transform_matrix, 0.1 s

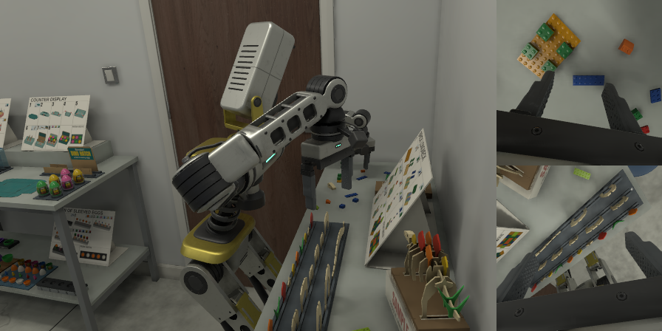R 340 -260 297, 0 0 -100, -41 -91 0, 110. L 275 526 49, -8 11 -99, 78 62 0, 61. Base. Camera 514 -1011 651, -40 85 -34, 92 39 -10
right matrix: 0.911 -0.412 0.002 0.340 -0.412 -0.911 -0.003 -0.260 0.003 0.002 -1.000 0.297; gripper: 0.110
left matrix: -0.614 0.785 -0.080 0.275 0.777 0.620 0.109 0.526 0.136 0.005 -0.991 0.049; gripper: 0.061
base: 0.000 0.000 0.000

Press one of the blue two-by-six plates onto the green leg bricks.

right matrix: 0.911 -0.412 0.002 0.340 -0.412 -0.911 -0.003 -0.260 0.003 0.002 -1.000 0.298
left matrix: -0.735 0.678 -0.028 0.286 0.677 0.735 0.032 0.533 0.042 0.005 -0.999 0.043
